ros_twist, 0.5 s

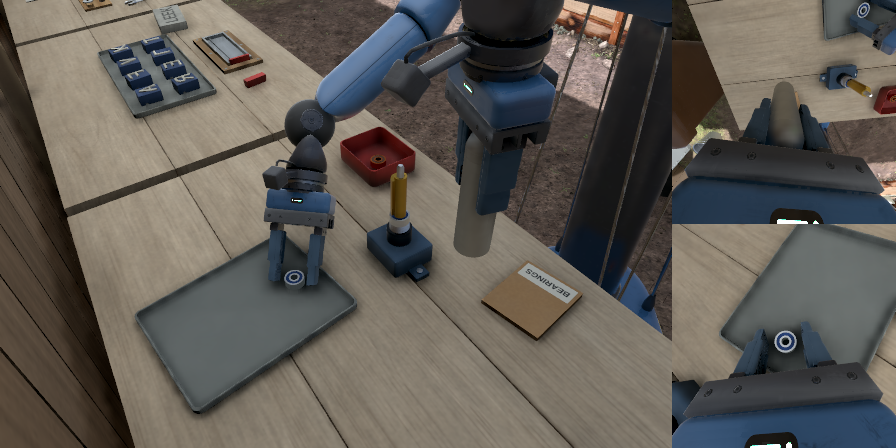R 685 -252 24, 63 34 -70, 47 -88 0, 47. L 638 -5 274, -1 -1 -100, -59 -81 1, 37. Base. Camera 1015 163 591, -53 -52 -67, -65 76 -7

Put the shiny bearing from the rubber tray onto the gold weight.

right_twist: {linear: {x: 0.001, y: 0.000, z: -0.001}, angular: {x: -0.01, y: 0.01, z: 0.00}}
right_gripper: {position: 0.009}
left_twist: {linear: {x: 0.000, y: 0.000, z: 0.000}, angular: {x: 0.00, y: 0.00, z: 0.00}}
left_gripper: {position: 0.028}
cmd_vel: {linear: {x: 0.000, y: 0.000}, angular: {z: 0.000}}
